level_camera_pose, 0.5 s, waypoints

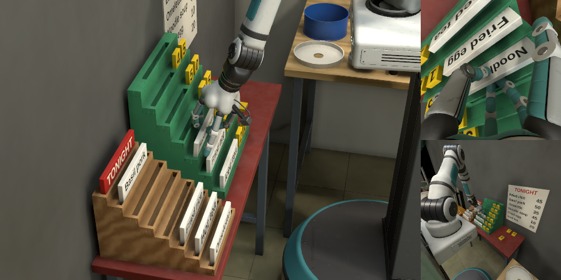R -27 1033 1520, -41 90 11, -88 -43 21, 12, tips 0 -14 146, 94 -30 143, 8 12 146, -8 11 147, -93 -30 143. Base. Camera 1191, -1 58 82, 100 1 0
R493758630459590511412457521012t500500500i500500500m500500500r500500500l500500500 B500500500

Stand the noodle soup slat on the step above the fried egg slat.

R494756630459590511412457520015t500498500m501501500r499502500
